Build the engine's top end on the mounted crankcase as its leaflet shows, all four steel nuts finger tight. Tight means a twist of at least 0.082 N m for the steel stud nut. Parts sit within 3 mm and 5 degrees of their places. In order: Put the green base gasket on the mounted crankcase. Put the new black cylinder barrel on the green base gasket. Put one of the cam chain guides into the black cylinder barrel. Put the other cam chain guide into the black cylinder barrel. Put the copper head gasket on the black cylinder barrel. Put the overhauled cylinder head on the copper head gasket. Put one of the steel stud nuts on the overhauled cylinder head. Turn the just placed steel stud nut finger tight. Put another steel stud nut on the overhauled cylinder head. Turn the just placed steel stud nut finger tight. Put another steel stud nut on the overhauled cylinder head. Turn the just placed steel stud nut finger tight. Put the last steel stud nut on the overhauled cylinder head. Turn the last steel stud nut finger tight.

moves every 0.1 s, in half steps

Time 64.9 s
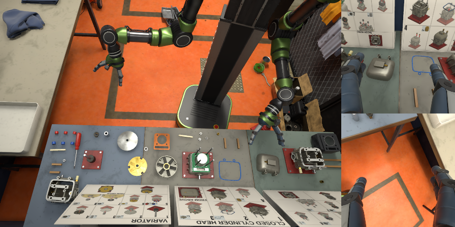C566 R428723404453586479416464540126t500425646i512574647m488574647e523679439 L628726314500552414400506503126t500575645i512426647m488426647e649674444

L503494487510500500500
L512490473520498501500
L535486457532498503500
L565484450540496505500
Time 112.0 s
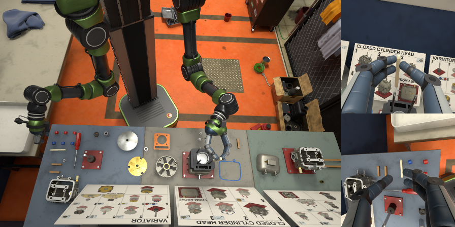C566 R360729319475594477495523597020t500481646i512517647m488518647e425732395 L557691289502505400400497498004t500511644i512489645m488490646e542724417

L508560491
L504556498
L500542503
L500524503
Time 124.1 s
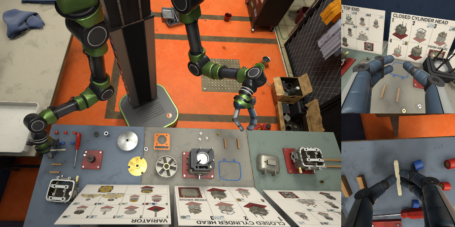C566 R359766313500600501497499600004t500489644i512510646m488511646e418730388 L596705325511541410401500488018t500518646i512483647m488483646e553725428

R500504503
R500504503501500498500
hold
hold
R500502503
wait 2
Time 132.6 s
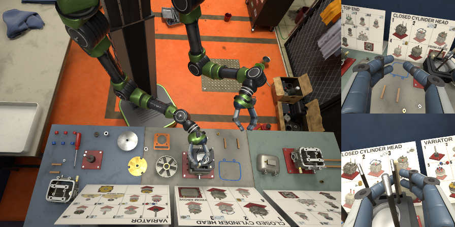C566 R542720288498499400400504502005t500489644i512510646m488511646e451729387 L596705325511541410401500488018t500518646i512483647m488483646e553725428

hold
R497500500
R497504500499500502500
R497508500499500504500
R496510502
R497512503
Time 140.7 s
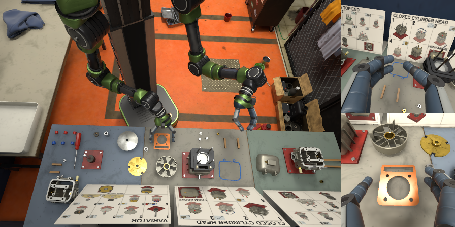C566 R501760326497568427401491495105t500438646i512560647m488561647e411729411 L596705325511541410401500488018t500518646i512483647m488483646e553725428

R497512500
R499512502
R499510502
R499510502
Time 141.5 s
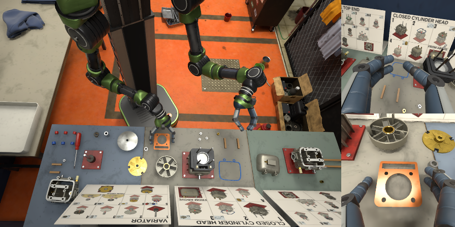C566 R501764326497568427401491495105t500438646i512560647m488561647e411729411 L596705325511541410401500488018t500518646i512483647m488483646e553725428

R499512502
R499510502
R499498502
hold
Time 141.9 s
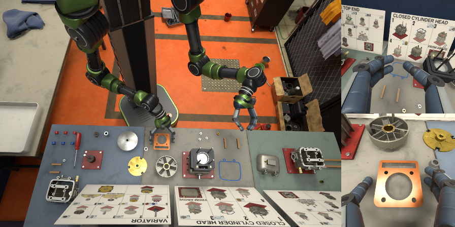C566 R501765326498568427401491495105t500438646i512560647m488561647e411729411 L596705325511541409401500488018t500518646i512483647m488483646e553725428

hold
hold
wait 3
Rt500509500i500492500m500492500
Rt500511500i500489500m500489500
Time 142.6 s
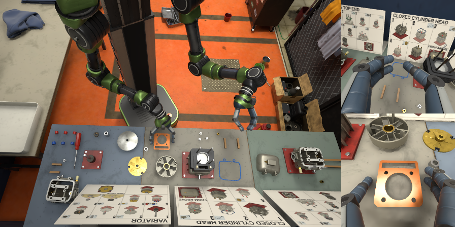C566 R501765326497568427401491495102t500440646i512559647m488559647e411729411 L596705325511541410401500488018t500518646i512483647m488483646e553725428

Rt500504500i500500499m500500499
Rt500504500i500498500m500498500
Rt500503500i500497500m500496500
Rt500502500i500497500m500497500
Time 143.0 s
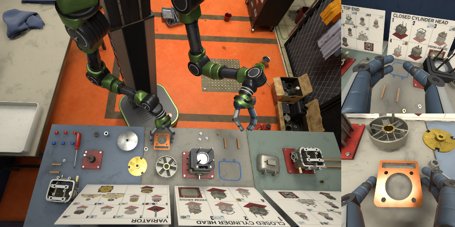C566 R501765326497568427401491495088t500448646i512553647m488553647e411729411 L596705325511541410401500488018t500518646i512483647m488483646e553725428

Rt500505500i500495500m500495500
Rt500501500i500500499m500499500
Rt500504500i500498500m500497500
Rt500505500i500497500m500496500
R497500500t500506500i500496500m500494500
Rt500506500i500496500
Rt500505500
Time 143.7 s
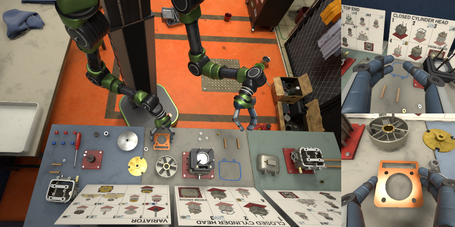C566 R501765326497568427401491495081t500451646i512546646m488551647e411729411 L596705325511541410401500488018t500518646i512483647m488483646e553725428

R499500502t500503500i500500501m500496500
Ri500501500
Rt500502500i500502500m500497500
Rt500501500
hold
Ri500501500m500497500
hold
Ri500501500
Rt500501500
Rm500498500
R499494502
R499488502
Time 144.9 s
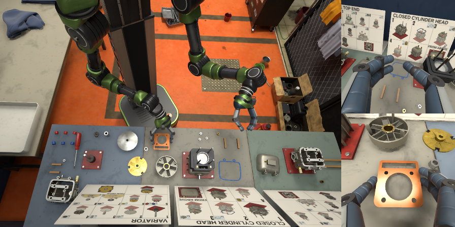C566 R501765326497568427401491495083t500450645i512549647m488552646e411729411 L596705325511541410401500488018t500518646i512483647m488483646e553725428

R499482502
R499478502
R499480502
R500482500
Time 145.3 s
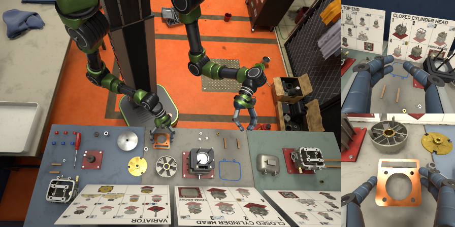C566 R501762326497568427401491495083t500450645i512549647m488552646e411729411 L596705325511541410401500488018t500518646i512483647m488483646e553725428

hold
hold
hold
hold
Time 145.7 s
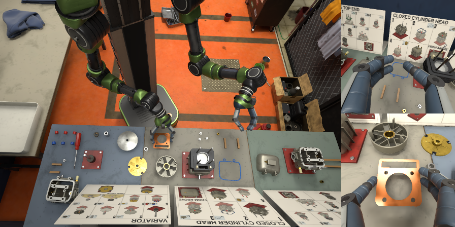C566 R501761326497568427401491495083t500450645i512549647m488552646e411729411 L596705325511541410401500488018t500518646i512483647m488483646e553725428

R497492500
R499484502
R499478502
R499476502
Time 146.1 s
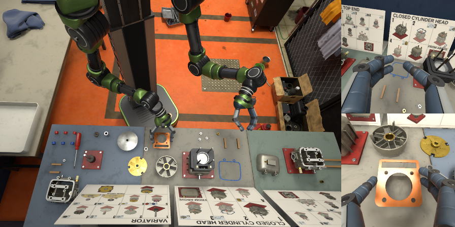C566 R501759326497568427401491495083t500450645i512549647m488552646e412729411 L596705325511541410401500488018t500518646i512483647m488483646e553725428

R499476502
R499478502
hold
hold
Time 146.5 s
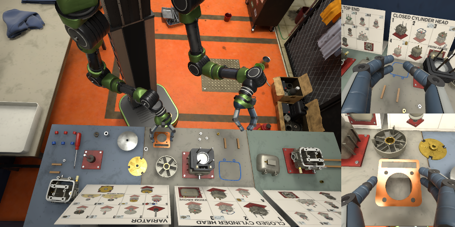C566 R501755326497568427401491495083t500450645i512549647m488552646e412729410 L596705325511541410401500488018t500518646i512483647m488483646e553725428

hold
hold
R499508502
R499520502
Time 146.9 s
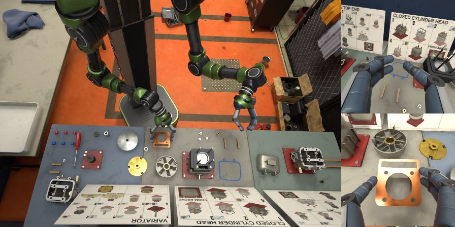C566 R501756326497568427401491495083t500450645i512549647m488552646e412729410 L596705325511541410401500488018t500518646i512483647m488483646e553725428

R499530502
R499534502
R499532502
R499528502
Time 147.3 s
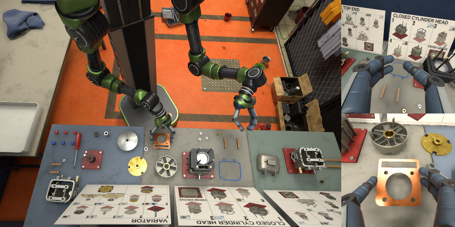C566 R501762326497568427401491495083t500450645i512549647m488552646e411729411 L596705325511541410401500488018t500518646i512483647m488483646e553725428

R499520502
R499516502
hold
hold
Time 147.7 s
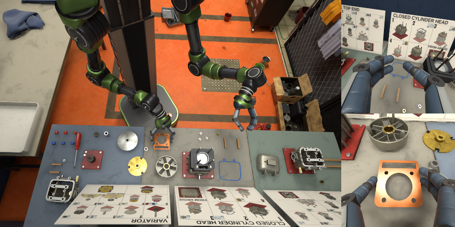C566 R501764326497568427401491495083t500450645i512549647m488552646e411729411 L596705325511541410401500488018t500518646i512483647m488483646e553725428

hold
hold
Rt500501500m500499500
Rt500499500m500500501
Rt500498500i500502500m500502500
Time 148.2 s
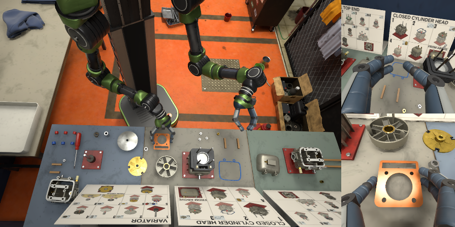C566 R501764326497568427401491495084t500449645i512549647m488553647e411729411 L596705325511541410401500488018t500518646i512483647m488483646e553725428

Rt500497500i500503500m500503500
Rt500496500i500504500m500504500
Ri500504500m500501500
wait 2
R499500502496500499500m500499500
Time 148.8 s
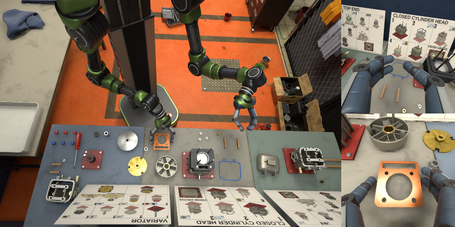C566 R501764326497568427401491495092t500445645i512554647m488555647e411729411 L596705325511541410401500488018t500518646i512483647m488483646e553725428

R497502503490500500500
R498502506482500500500
R498502506479500501500
R498502506477498499500
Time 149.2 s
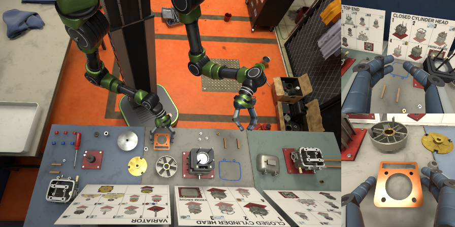C566 R501765326497562421401490496092t500445645i512554647m488554647e409729411 L596705325511541410401500488018t500518646i512483647m488483646e553725428

R499502504479498501500
R499502504484500500500
R500500503490500500500
hold
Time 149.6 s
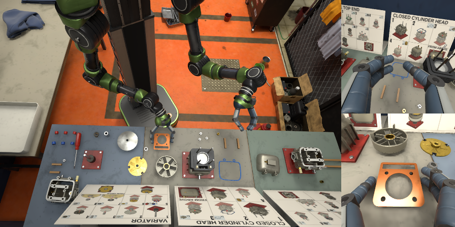C566 R501765327498554416401490496092t500445645i512554647m488554647e407728410 L596705325511541410401500488018t500518646i512483647m488483646e553725428

hold
hold
R496502502
R496504502
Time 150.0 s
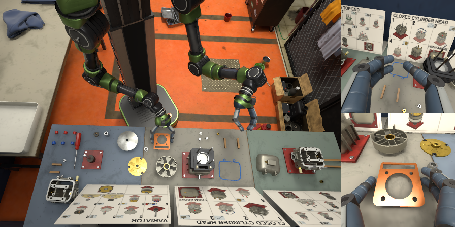C566 R501765327498553415401490496092t500445645i512554647m488554647e407728410 L596705325511541410401500488018t500518646i512483647m488483646e553725428

R496504502502500501500
hold
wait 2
Rt500505500i500496500m500496500
Rm500495500
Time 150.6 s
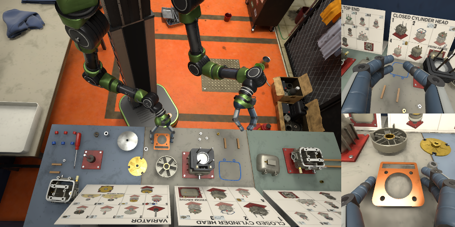C566 R501765327498553416401490496091t500445645i512553647m488554647e407728410 L596705325511541410401500488018t500518646i512483647m488483646e553725428

Rt500502500i500499500m500499500
Rt500506500i500496500m500496500
Rt500507500i500495500m500495500
hold
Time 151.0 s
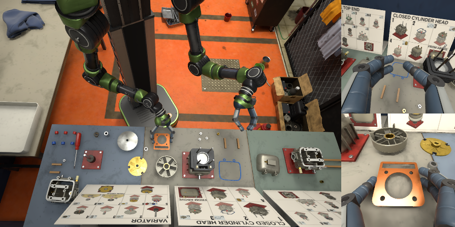C566 R501765327498554416401490496082t500450645i512548647m488550646e407728410 L596705325511541410401500488018t500518646i512483647m488483646e553725428

Rt500506500i500496500m500494500
Ri500498500m500495500
Rt500504500i500501500m500496500
Rt500503500m500497500
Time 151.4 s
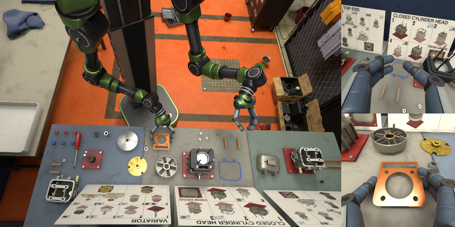C566 R501765327498554416401490496080t500450645i512546647m488550646e407728410 L596705325511541410401500488018t500518646i512483647m488483646e553725428

Rt500502501
hold
Ri500501500
Rt500502500m500498500
hold
R498496499
R498488499i500501500
R500480500
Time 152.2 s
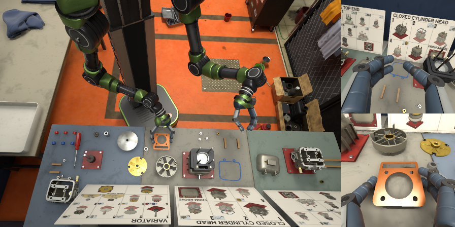C566 R501765327498554416401489496081t500450645i512547647m488550646e407728410 L596705325511541410401500488018t500518646i512483647m488483646e553725428

R499474502
R499472502t500502500
R499474502
R499480502t500498500i500501500m500501500
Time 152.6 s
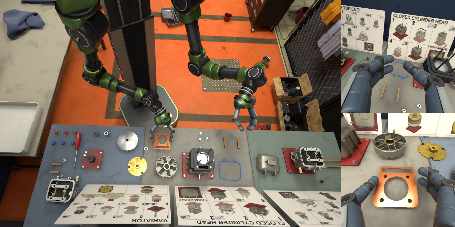C566 R501760327497554416401489496079t500452645i512548647m488548646e407728410 L596705325511541409401500488018t500518646i512483647m488483646e553725428

R499500502
hold
hold
hold
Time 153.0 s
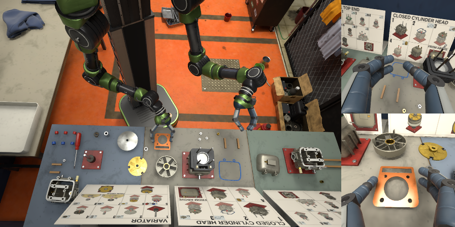C566 R501761327497554416401489496082t500450645i512548647m488549646e407728410 L596705325511541410401500488018t500518646i512483647m488483646e553725428

hold
R499490502495496512500t500499500i500502500m500501500
R499478502488492527500t500490500i500510500m500510500
R502462501479484550500t500489500i500511500m500511500
R502452501472476572500
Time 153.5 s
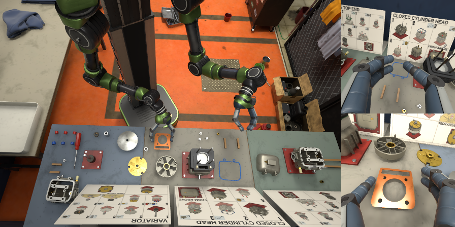C566 R501759327495550413402480494092t500445646i512554647m488554647e408729409 L596705325511541410401500488018t500518646i512483647m488483646e553725428

R502448501469468591500
R500450503469460604500
R497456503474452608500
R497460503478444609500
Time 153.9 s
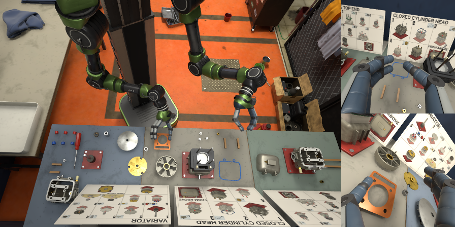C566 R501749327494526404436424484103t500439645i512559647m488560646e412730406 L596705325511541410401500488018t500518646i512483647m488483646e553725428

R496466502485438607500
R497470500492434605500
R496474499497428601500
R496478499503422598500
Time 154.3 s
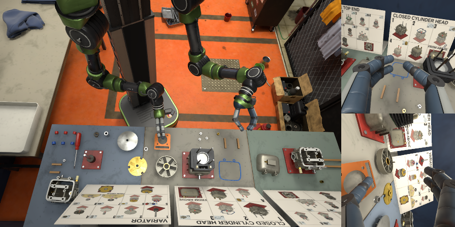C566 R501743327518522404502402478103t500439645i512559647m488560646e412730406 L596705325511541409401500488018t500518646i512483647m488483646e553725428

R496482499506418593500
R496486499509414590500
R497490497510410586500
R497496495512406583500
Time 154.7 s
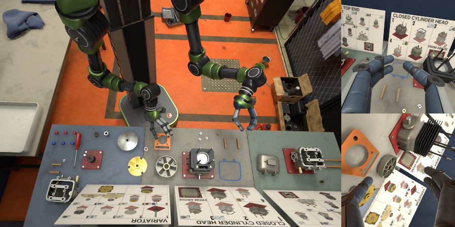C566 R501741326546544423561421492103t500439645i512559647m488560646e414730408 L596705325511541409401500488018t500518646i512483647m488483646e553725428

R497502495513402578500
R498508496513398575500
R498514496511396571500
R501520496508394569500
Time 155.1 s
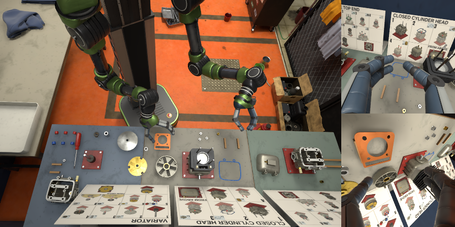C566 R501743326556572459583454532103t500439645i512559647m488560646e424732404 L596705325511541410401500488018t500518646i512483647m488483646e553725428

R501526496505394566500
R501530496504392565500
R501538496501392565500
R501544498496394564500
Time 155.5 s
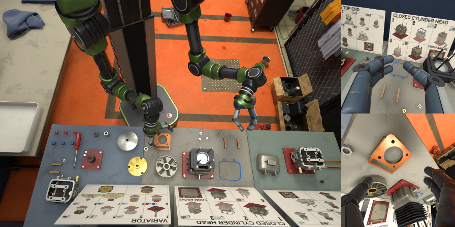C566 R501749326538592493558482579103t500439645i512559647m488560646e433732396 L596705325511541410401500488018t500518646i512483647m488483646e553725428

R503552500495404560500
R504556501492416553500
R502550501493436541500
R502536501493456528500
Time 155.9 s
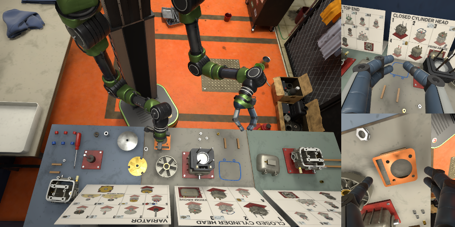C566 R502758326507600501513498599103t500439645i512559647m488560646e437731394 L596705325511541410401500488018t500518646i512483647m488483646e553725428

R499520502496476515500
hold
hold
hold
